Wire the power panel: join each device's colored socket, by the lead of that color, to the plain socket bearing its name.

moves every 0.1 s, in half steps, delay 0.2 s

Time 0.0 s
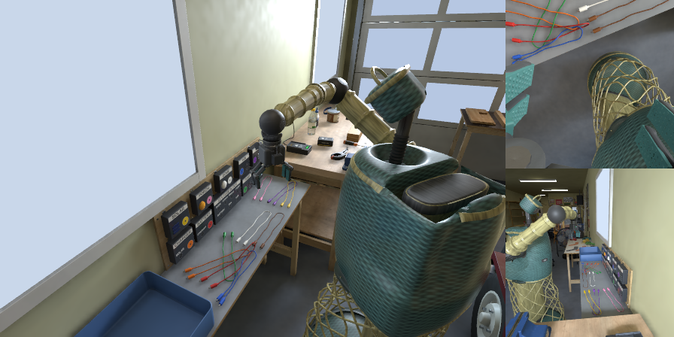C528 R514632473500600501592500539112e591572566

hold
B499500503
B498500511
B496500522
R499500498 B494500533
B491500543
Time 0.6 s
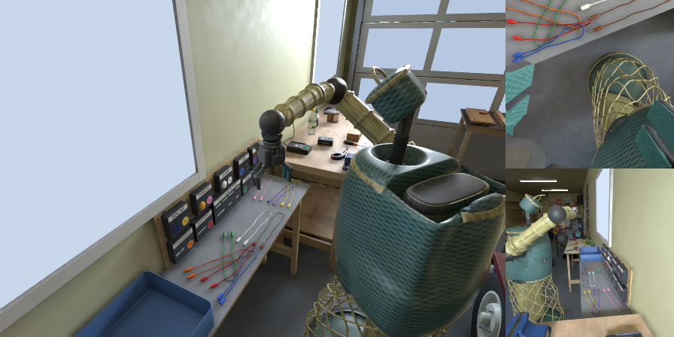C528 R514632471500600501591500541112e590572565

B489500552
R501500496 B488499560
B487499567
B485499572
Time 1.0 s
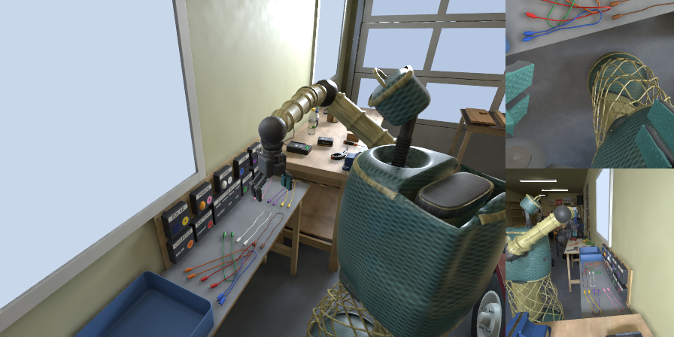C528 R513632452500600501585500553112e577572557

B484499577
B484499579
B484499581
B484499580
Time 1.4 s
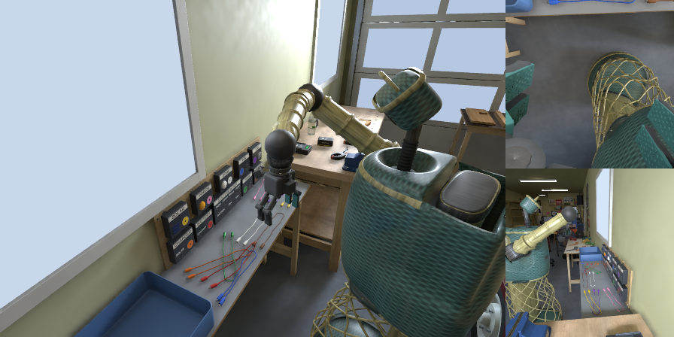C528 R518632423500600501571500570112e557572540

B484499578
B485499575
B486499570
B487499564
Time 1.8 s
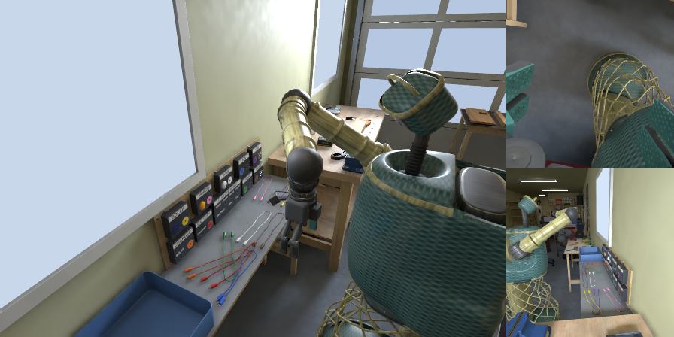C528 R530632393499600501553500585112e540572516

B488499556
B491499546
B493499537
B494499527
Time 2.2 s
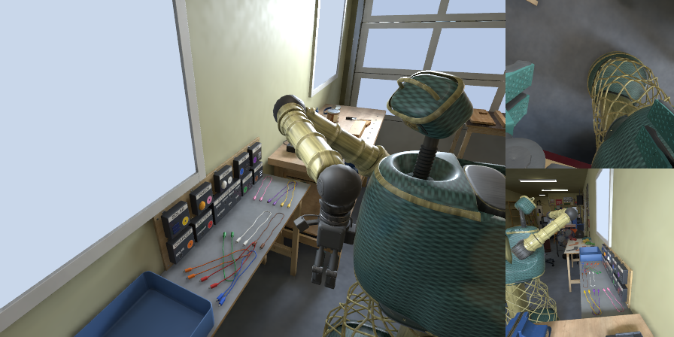C528 R543632372499600501537500593112e531572494

B496500516
R499498502
hold
R497500503
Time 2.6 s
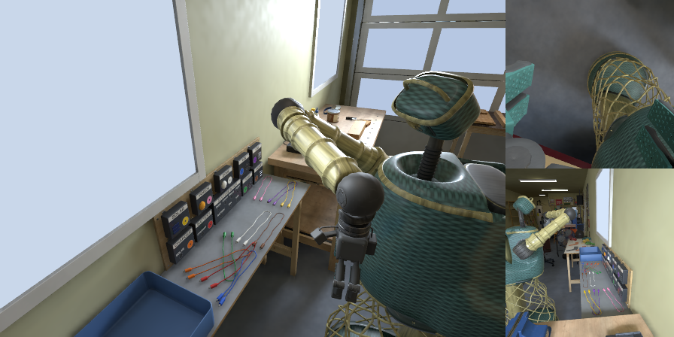C528 R550632365499600501530500595112e529572484

hold
hold
hold
hold
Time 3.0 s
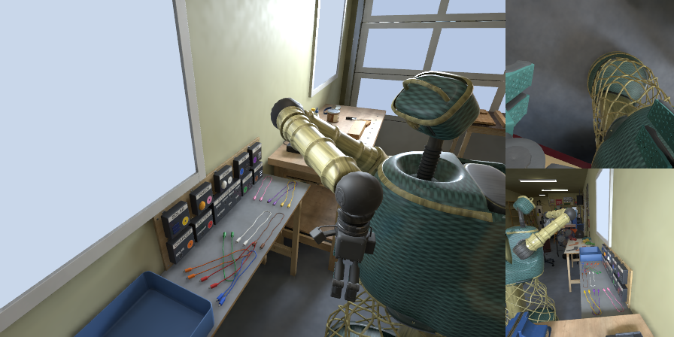C528 R549632366499600500530500595112e528572484

hold
R498500499
R494502498498500501500
R488506497495502505500
R483508495492504506500
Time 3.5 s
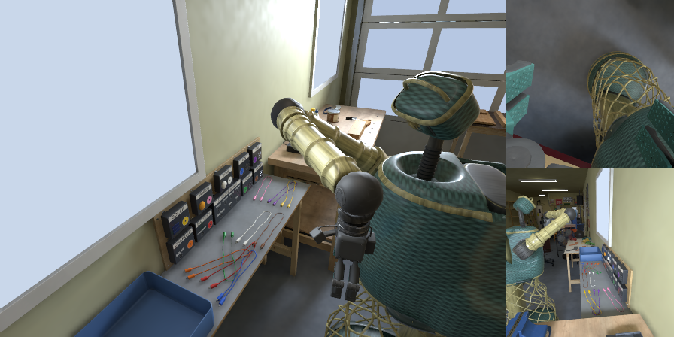C528 R549632366499600500530500595112e528572484

R477508492492504508500
R472510490489502509500
R466510489487502511500
R460512489484504512500
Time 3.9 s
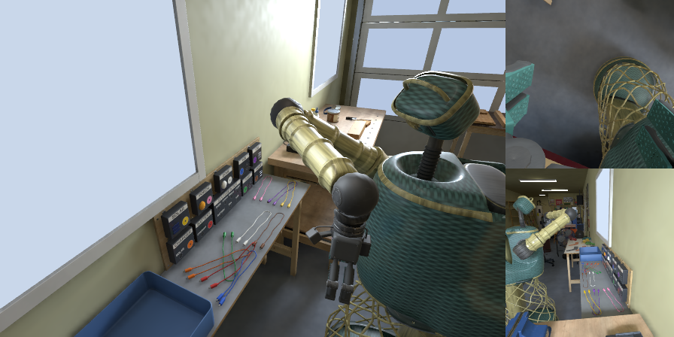C528 R545634365495600495532506595112e528572486

R456512488481504516500e501498525
R454512487479504517500e502496530
R449510488477502516500e502500532
R445508487476500518500e499504533
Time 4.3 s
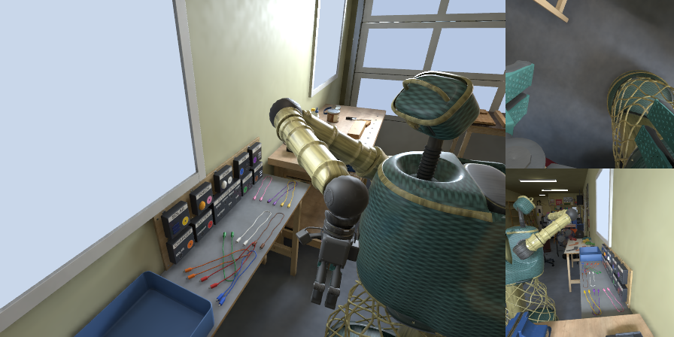C528 R537636362486598485533519592112e528573490

R444506487474500520500e501504535
R445504489473498522500e500504539
R447500490473494522500e501506542
R446498491471492521500e502506544
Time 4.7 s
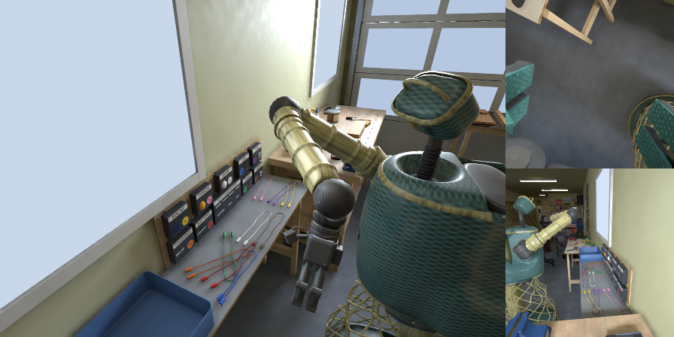C528 R526638359473591468530539587112e528574497

R450498494471490523500e504506547
R452494499473488524500e505504549
R460492503475484524500e507502550
R462490508476480527500e510500553
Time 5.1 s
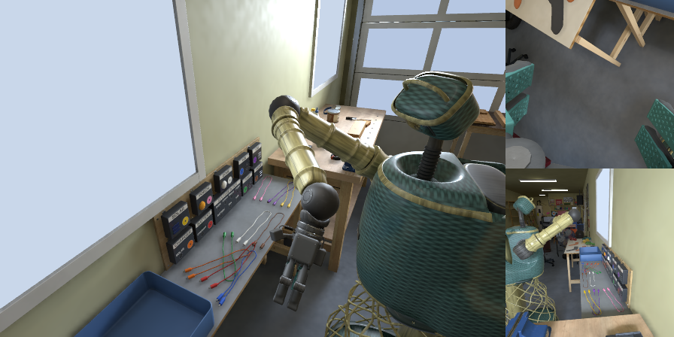C528 R514638357462577449517560578112e528575505

R467492516478478527500e514496554
R468492524482476528500e518492555
R471492536488474530500e524488556
R473496544491472531500e528486557
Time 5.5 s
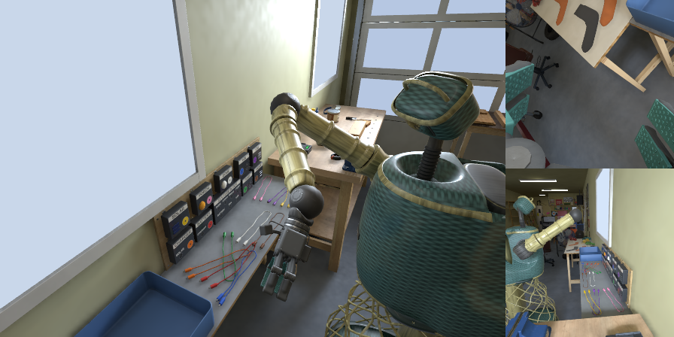C528 R506636359457559432494573568112e530575516

R477500554495470532500e534480557
R481506563501468534500e540474557
R484512572507468533500e545472556
R487518584512468532500e551468557
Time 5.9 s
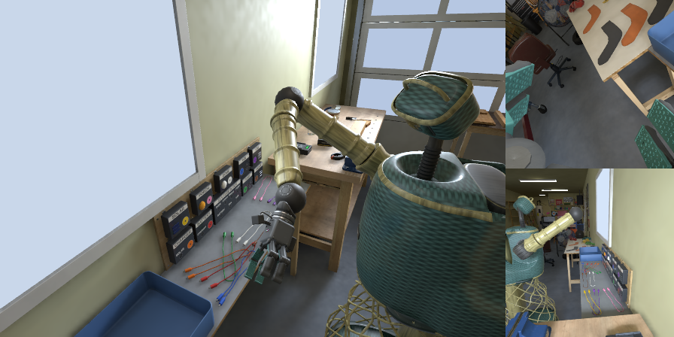C528 R500635368461545420464573558112e536571528

R490524595517468530500
R493530608521468529500
R494538621526468526500
R494544633530470525500e569464552
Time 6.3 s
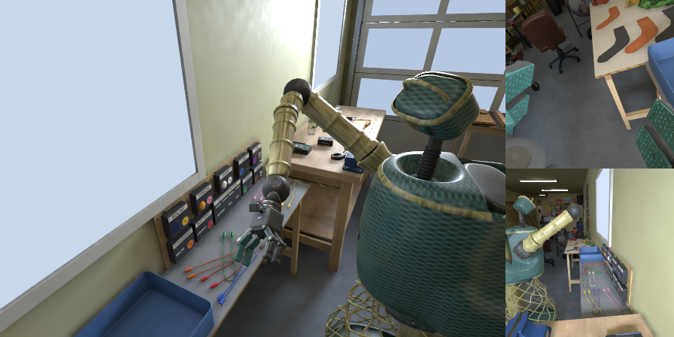C528 R497639386471543415434556551112e546566541

R496548644533472522500
R496554657536474518500e572470549
R499556668537474514500e574472547
R505558678541478509500e575474544
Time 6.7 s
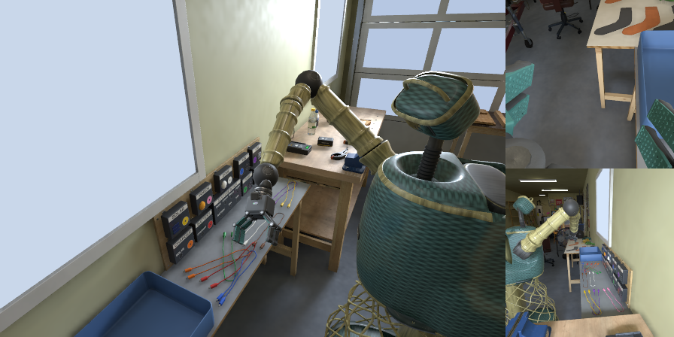C528 R496648415481556419415532543112e560560554

R509556685544480506500e576476542
R513554692543484503500e574480539
R515552703543488502500e575482537
R515550709542494497500e574484533
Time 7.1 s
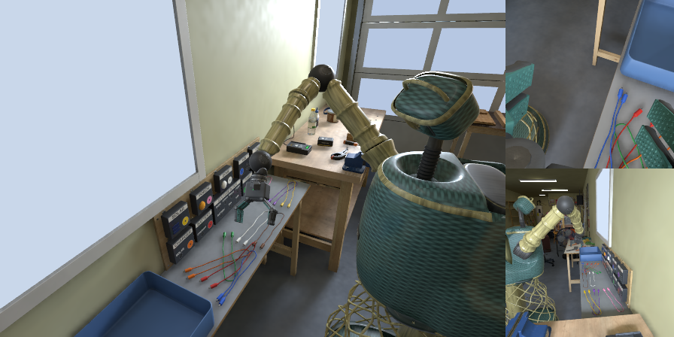C528 R498661453488575435407514533112e576557566

R513546709538500496500e569488529
R512540696535506495500e562492523
R511534686530510496500e555492519
R513530672526514495500e548494515
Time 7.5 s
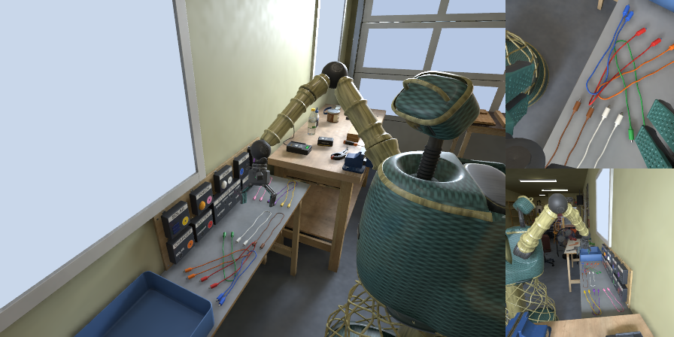C528 R501672497491590457405506531112e592556576

R516528660522516496500
R519526648520516495500
R524524639518516497500
R528520626516516496500e534500511
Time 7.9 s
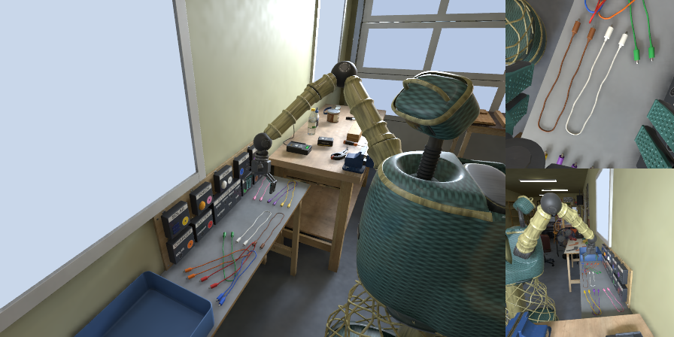C528 R505679535492596474408503540112e604557582

R532520617514514495500e532504513
R533518607514512495500e527502507
R532518594512512495500
R532514581509510496500
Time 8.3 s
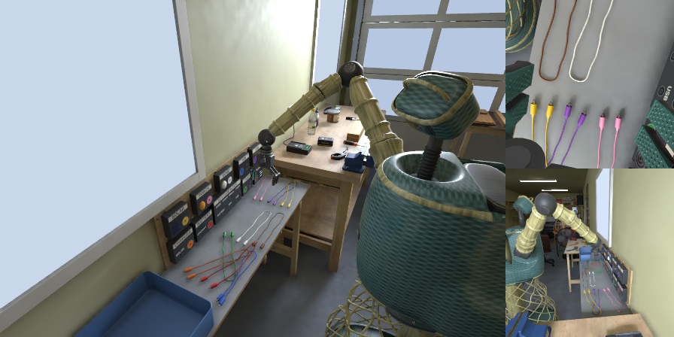C528 R512684563493599485413501550112e613558586

R530512571509508496500
R527512561509508496500e513500504
R522508550507506498500
R518506538505506497500
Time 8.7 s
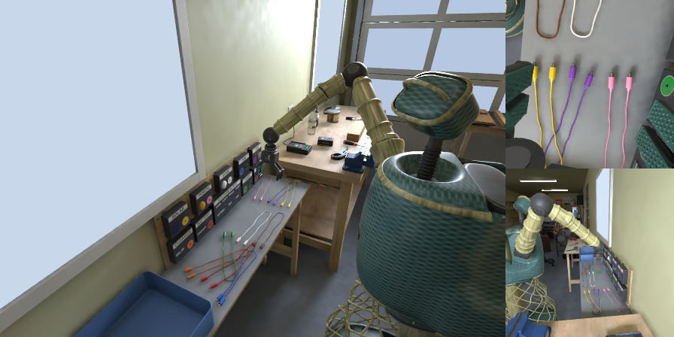C528 R519688582495600492417501556112e618559587

R515504527
R508504515502502499500
R504502507
hold
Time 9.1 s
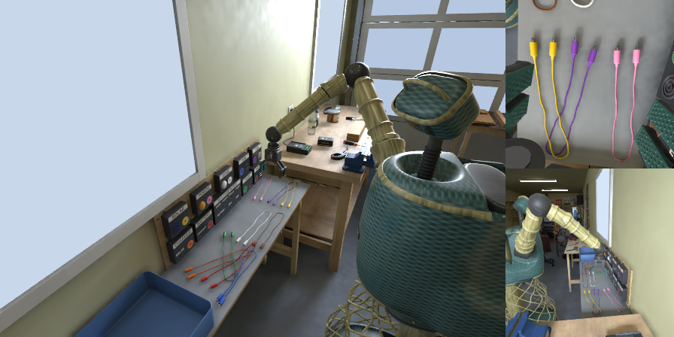C528 R524690591497600496419500559112e621560589

hold
hold
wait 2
R499498496
hold
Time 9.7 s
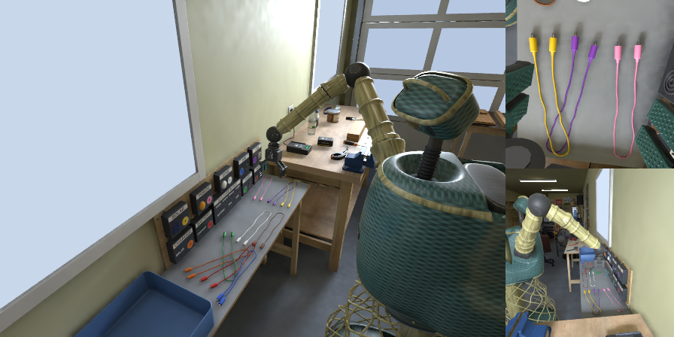C528 R524690592497600496420500560112e621560589

hold
hold
R500512500500500500460
R502530501500502500460
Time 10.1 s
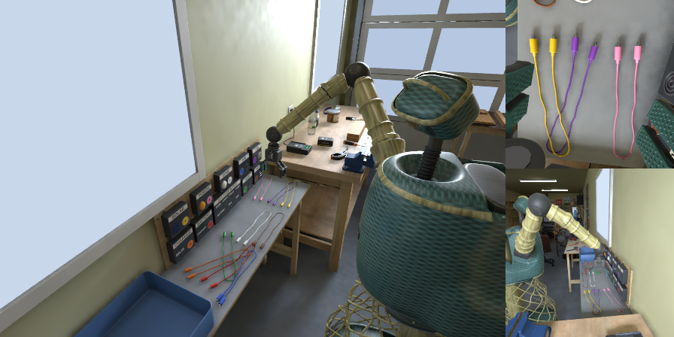C528 R524690592497600496420500560112e621560588

R502558501501502498460e472522511
R502580501502502501460e459530514
R502590501500504500480e453534514
R502584501e453534512
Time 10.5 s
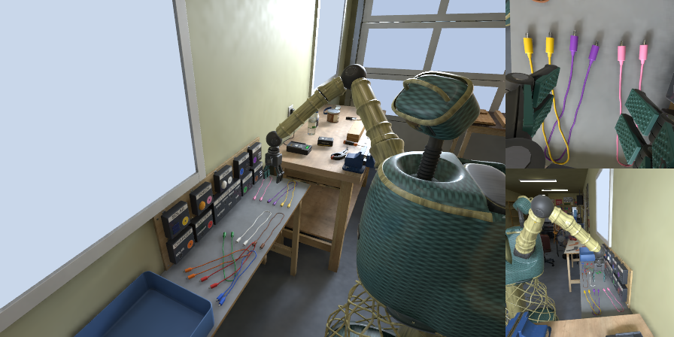C528 R525699592498600496420500560062e618562590

R502562499e464526509
R502538499e478516504
R501514498e491506502
Re498502501
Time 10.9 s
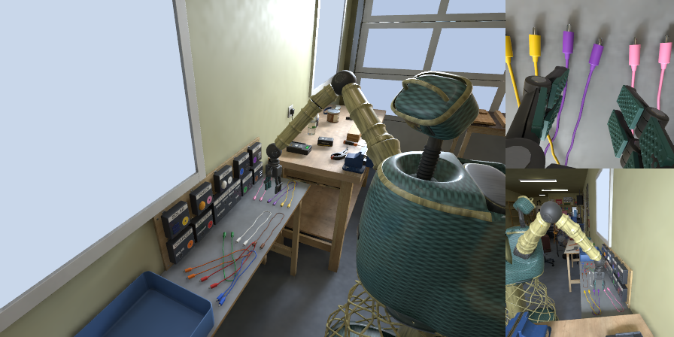C528 R525715592498600496421501562056e608569592

hold
R501500498
hold
hold
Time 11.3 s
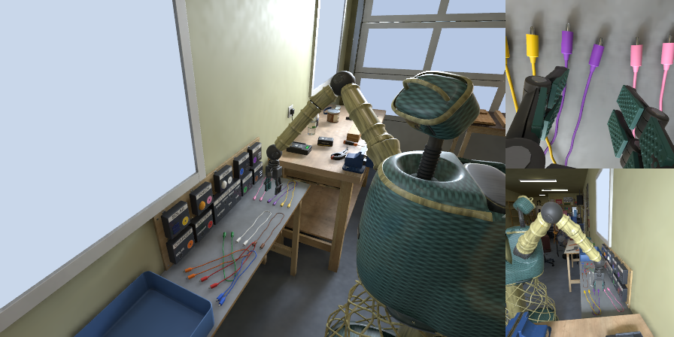C528 R525716592498600496421500561056e607570593

R501516498502500501462
R501532496
R503540497500502500500
R503536497e483522508
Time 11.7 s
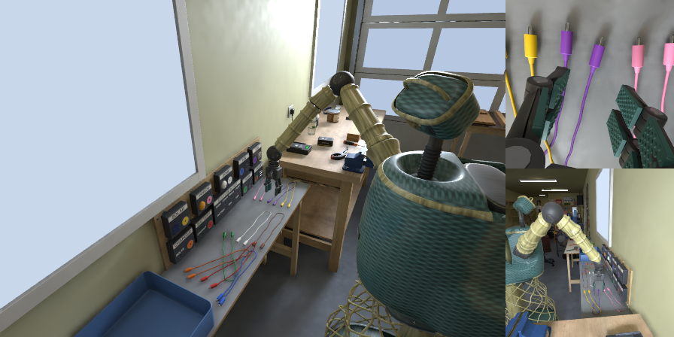C528 R525719592497600497421500561046e606570592

R503530497
R501522498
R499516498
R498510499
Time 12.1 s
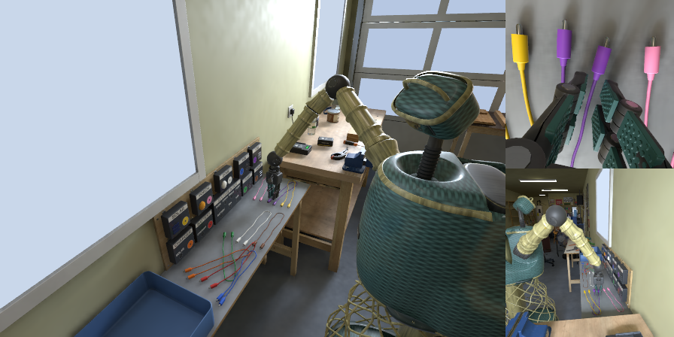C528 R526726592497600497422500562018e602574593

R500506500
R501506498500500500482
hold
hold
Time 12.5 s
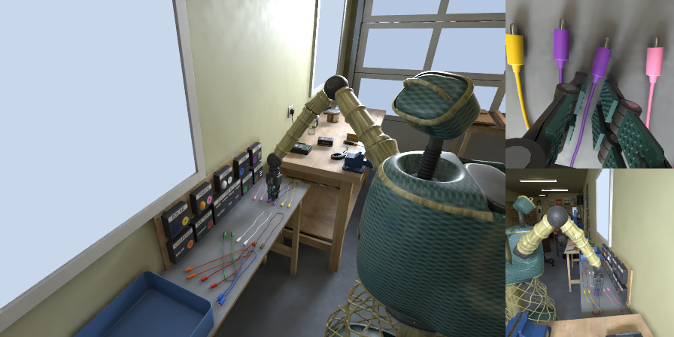C528 R525727591497600497422500562018e600575593

hold
hold
hold
R501492498
R501476498498502499500
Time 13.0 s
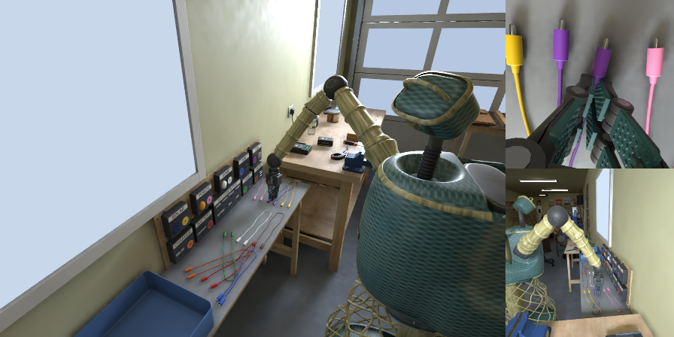C528 R525728591497600497422499562005e599575593

R500450494500512500500
R495432486500524500500
R488432474501542498500e499444458
R483444464501556498500e478442446
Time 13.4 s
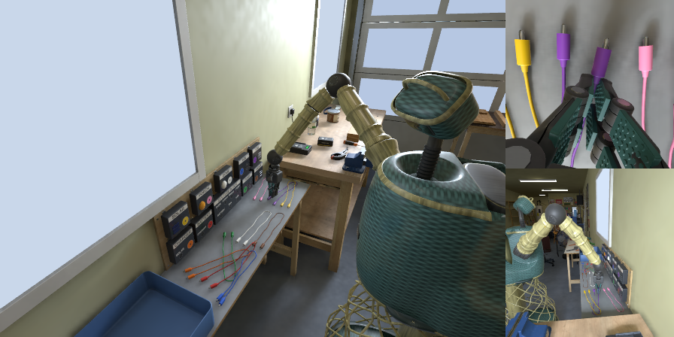C528 R525721591497600497426500567005e602572592

R472460457501562498500e455446438
R465472455501562498500
R461486452501562498500
R456494450500564500500
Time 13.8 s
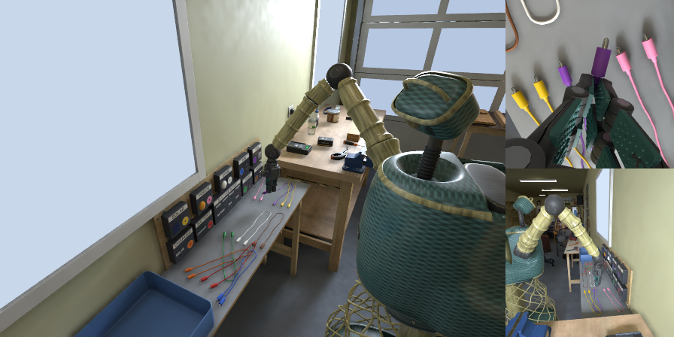C528 R521710583497600499458500591005e598559581

R452500449500564500500
R448504448501562498500
R444514447501562498500
R443524451500562500500
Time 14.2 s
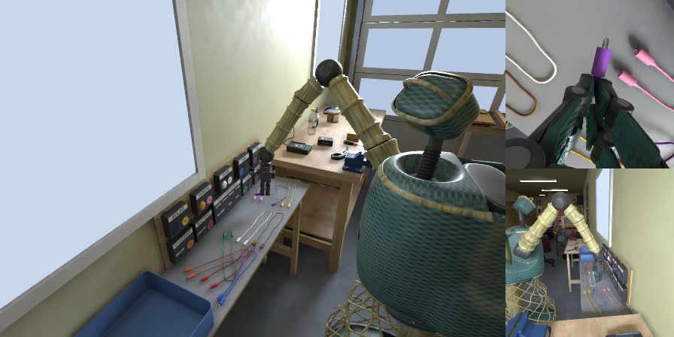C528 R511709573497600500504500600005e582553565

R441528465500556500500
R441528480500546500500
R454522494499526502500e463528490
R472514503e485522508
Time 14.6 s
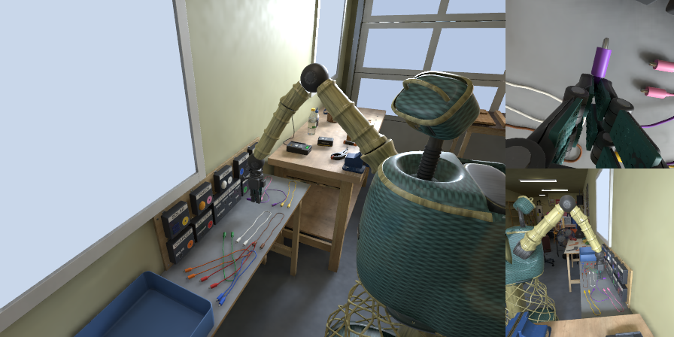C528 R498714564498600502546499589005e563554549

R488504505
R497500503500500500500
R500500500500500500500
R501500498
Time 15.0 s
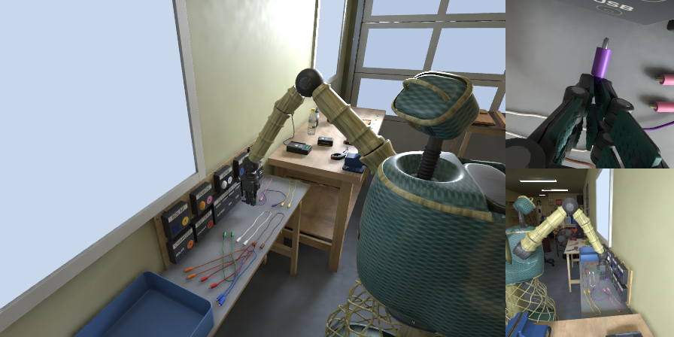C528 R493717564498600501552500585005e558559548

hold
hold
hold
R491498502500502500500
